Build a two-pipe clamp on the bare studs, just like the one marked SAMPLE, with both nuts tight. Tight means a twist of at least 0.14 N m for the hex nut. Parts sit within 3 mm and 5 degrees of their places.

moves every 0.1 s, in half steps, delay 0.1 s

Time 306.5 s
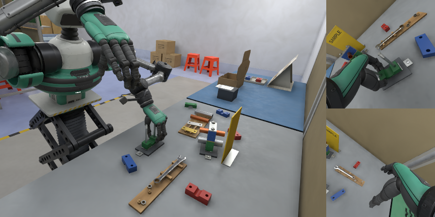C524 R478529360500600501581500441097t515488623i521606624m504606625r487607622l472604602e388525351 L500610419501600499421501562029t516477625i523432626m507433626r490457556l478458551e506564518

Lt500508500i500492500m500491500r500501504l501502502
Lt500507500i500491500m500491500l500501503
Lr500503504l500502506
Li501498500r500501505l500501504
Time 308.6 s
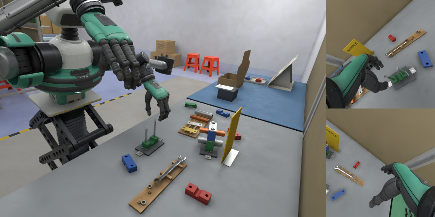C524 R478529360500600501581500441097t515488623i521606624m504606625r487607622l472604602e388525351 L500584420500600499421501562047t515484625i524423626m507423626r490460566l478461559e509554515

L539510549500468500500t500492499i499505499m500505499r500500499l501500499
L561516574500454500500t500497499i500502499m500502499r500500499l501500500
L573518590500442500500t500491499i500505499m500505499r500500498l500500499e492494562
L577520596500436500500t499502500i500499500m500499500r500500501l500500501e489490563
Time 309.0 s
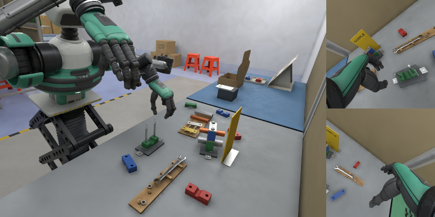C524 R478529360500600501581500441097t515488623i521606624m504606625r487607622l472604602e388525351 L508586429500600499410501544038t516479624i523427625m507426625r490460566l479461559e508555522

L579520597503436499500r500500501
L580520595503436499500
L579522597500436500500
L581520598500436500500
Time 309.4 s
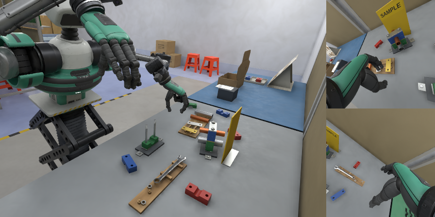C524 R478529360500600501581500441097t515488623i521606624m504606625r487607622l472604602e388525351 L525590450501600499400501497040t515480624i524426625m507426625r490460566l479461560e505553535

L581520598502436501500e488490532
L580520595503436499500e491490525
L578520595501438498500
L578520595500438500500
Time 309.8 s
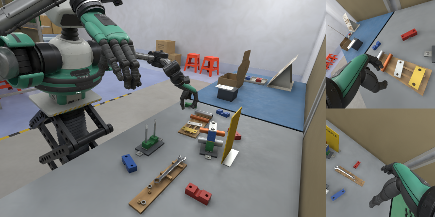C524 R478529360500600501581500441097t515488623i521606624m504606625r487607622l472604602e388525351 L545596474501600499416500445040t515481624i523426625m507425625r490460566l479461560e502552544

L575520591502440501500
L559524573503452499500
L539526549501468498500
L518516523501484498500
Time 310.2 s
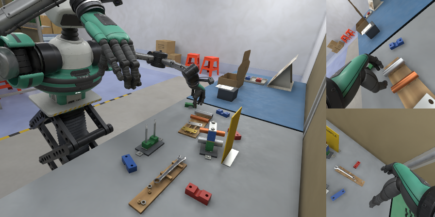C524 R478529360500600501581500441097t515488623i521606624m504606625r487607622l472604602e388525351 L559600491500600499442499419040t515481624i523426625m507425625r490460566l479461560e501552545

L504506506
hold
hold
L499520497
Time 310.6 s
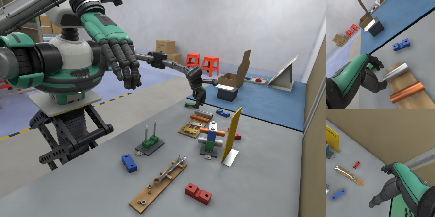C524 R478529360500600501581500441097t515488623i521606624m504606625r487607622l472604602e388525351 L561602494501600500448500415040t515481624i523426625m507425625r490460566l479461560e501553544

L496542498
L496548498499500502500
L498540499
L500522500
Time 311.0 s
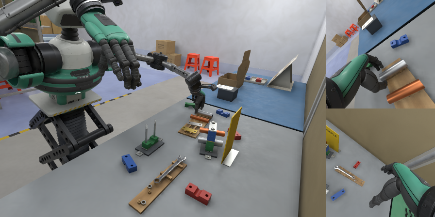C524 R478529360500600501581500441097t515488623i521606624m504606625r487607622l472604602e388525351 L561610493500600499448500415040t515481624i523426625m507425625r490460566l479461560e501555544

hold
hold
Lt500498500i500502500m500502500
Lt500495500i500504500m500504500
Lm500504500
